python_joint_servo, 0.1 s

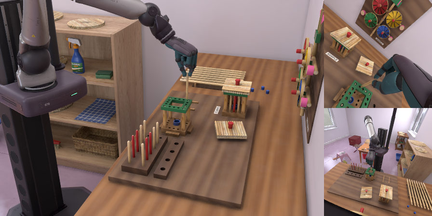R joints 11 30 57 96 -57 33 45, 545 298 244, 8 4 -100, 88 46 8, 0, tips 15 37 125, 16 55 126, 7 45 64, -10 42 57, -21 41 52. Torso joints 671. Base. Camera 1224 -633 684, -58 68 -45, 76 65 0
arm.servo_j([0.195, 0.530, 0.991, 1.669, -1.001, 0.584, 0.780])
arm.gripper.move(0.000)
arm.move_thumb(0.015, 0.037, 0.125)
arm.move_index(0.016, 0.055, 0.126)
arm.move_middle(0.007, 0.045, 0.064)
arm.move_ring(-0.010, 0.042, 0.057)
arm.move_little(-0.021, 0.041, 0.052)
torso.move(0.671)
base.move(0.000, 0.000, 0.000)

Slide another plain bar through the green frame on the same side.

arm.servo_j([0.175, 0.536, 0.973, 1.668, -1.019, 0.576, 0.800])
arm.move_thumb(0.015, 0.045, 0.122)
arm.move_index(0.017, 0.047, 0.123)
arm.move_ring(-0.010, 0.041, 0.058)
